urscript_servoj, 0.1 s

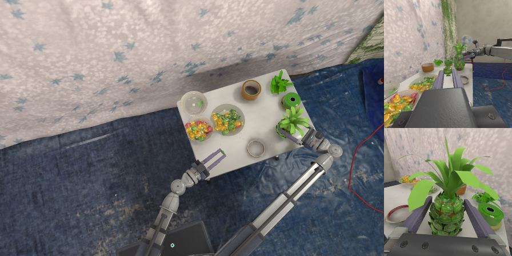R joints 67 175 175 80 -98 89, 543 -740 100, 84 51 -18, 51 -86 0, 80. L joints -42 40 56 90 -28 -90, 496 -389 142, 34 -94 0, -94 -34 1, 20. Torso joints 153. Camera 209 -150 1457, 32 -11 -94, -32 -95 0
servoj([1.1705, 0.175, 0.175, 1.3922, -1.7097, 1.5477]) # right
rq_move(0) # right
servoj([-0.7382, 0.040, 0.056, 1.5726, -0.4904, -1.5641]) # left
rq_move(191) # left
set_torso([0.153])

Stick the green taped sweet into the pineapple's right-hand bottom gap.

servoj([1.1699, 0.175, 0.175, 1.3880, -1.7093, 1.5477]) # right
servoj([-0.7372, 0.040, 0.056, 1.5630, -0.4914, -1.5555]) # left
rq_move(222) # left
